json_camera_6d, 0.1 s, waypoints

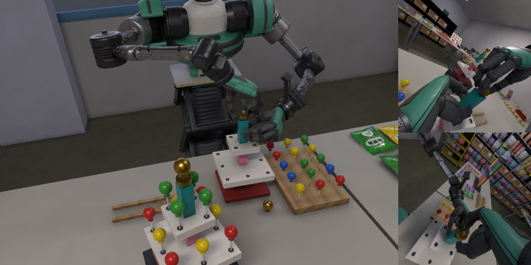R 125 -55 913, 5 83 56, 99 -13 9, 34, tips 15 22 125, 23 71 125, 6 71 125, -10 40 66, -21 40 59. L 143 -4 950, -95 31 1, -16 -55 82, 21, tips 14 -28 124, 23 -63 126, 6 -64 125, -10 -43 56, -22 -42 51. Base. Camera 754, -6 -83 -56
{"right": {"position": [0.125, -0.055, 0.913], "rotation": [-0.147, -0.544, 0.826, 0.988, -0.126, 0.093], "gripper": 0.034, "thumb": [0.015, 0.022, 0.125], "index": [0.023, 0.071, 0.125], "middle": [0.006, 0.071, 0.125], "ring": [-0.010, 0.040, 0.066], "little": [-0.021, 0.040, 0.059]}, "left": {"position": [0.143, -0.004, 0.950], "rotation": [-0.259, -0.777, -0.574, -0.165, -0.550, 0.819], "gripper": 0.021, "thumb": [0.014, -0.028, 0.124], "index": [0.023, -0.063, 0.126], "middle": [0.006, -0.064, 0.125], "ring": [-0.010, -0.043, 0.056], "little": [-0.022, -0.042, 0.051]}, "base": [0.000, 0.000, 0.000]}

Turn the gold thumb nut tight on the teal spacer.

{"right": {"position": [0.127, -0.055, 0.914], "rotation": [-0.588, -0.424, 0.689, 0.807, -0.369, 0.462], "gripper": 0.034, "thumb": [0.014, 0.021, 0.125], "index": [0.023, 0.071, 0.125], "middle": [0.006, 0.071, 0.125], "ring": [-0.010, 0.040, 0.066], "little": [-0.021, 0.040, 0.059]}, "left": {"position": [0.143, -0.004, 0.950], "rotation": [-0.260, -0.777, -0.573, -0.164, -0.549, 0.819], "gripper": 0.006, "thumb": [0.015, -0.049, 0.118], "index": [0.021, -0.048, 0.121], "middle": [0.005, -0.055, 0.121], "ring": [-0.011, -0.042, 0.056], "little": [-0.021, -0.041, 0.051]}, "base": [0.000, 0.000, 0.000]}
